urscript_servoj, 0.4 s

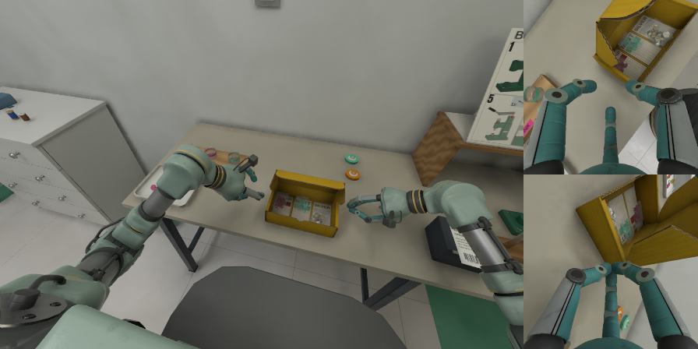R joints 39 36 -32 89 113 -87 17, 549 -145 67, 17 75 -64, 77 31 56, 0, tips 0 -7 146, 7 4 146, -7 5 147. L joints 28 34 -20 132 87 -115 152, 484 161 124, 52 -39 -76, -47 -87 13, 49, tips 0 33 147, 28 -16 147, -28 -16 147. Torso joints 309. Base. Head 16 45. Camera 103 22 596, 68 20 -71, 28 -96 0
servoj([0.6829, 0.6353, -0.5654, 1.5531, 1.9791, -1.5259, 0.2968]) # right
rq_move(255) # right
set_thumb([0.000, -0.007, 0.146]) # right
set_index([0.007, 0.004, 0.146]) # right
set_middle([-0.007, 0.005, 0.147]) # right
servoj([0.4948, 0.5871, -0.3575, 2.2960, 1.5103, -2.0122, 2.6550]) # left
rq_move(168) # left
set_thumb([0.000, 0.033, 0.147]) # left
set_index([0.028, -0.016, 0.147]) # left
set_middle([-0.028, -0.016, 0.147]) # left
set_torso([0.309])
set_base([0.000, 0.000, 0.0000])
set_head([0.2797, 0.7853])

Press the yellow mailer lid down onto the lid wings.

servoj([0.7965, 0.6510, -0.6119, 1.5062, 2.0828, -1.6056, 0.3907]) # right
rq_move(162) # right
set_thumb([0.000, -0.035, 0.147]) # right
set_index([0.028, 0.017, 0.146]) # right
set_middle([-0.029, 0.018, 0.147]) # right
servoj([0.6115, 0.6389, -0.3073, 1.9948, 1.8402, -1.9508, 2.6609]) # left
rq_move(165) # left
set_index([0.029, -0.016, 0.147]) # left
set_middle([-0.028, -0.017, 0.147]) # left
set_torso([0.308])
set_base([0.000, 0.000, 0.0003])
set_head([0.2819, 0.7855])
